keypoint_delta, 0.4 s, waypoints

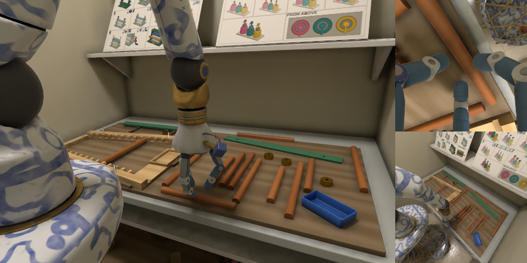R -18 299 504, 0 100 0, -100 0 -6, 31, tips 0 -24 146, 20 12 146, -20 12 147. Base. Camera 1147, -2 32 95, 100 5 0

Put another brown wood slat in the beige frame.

R501521500504499502495499500t500501500i500500500m500500500 B500500500
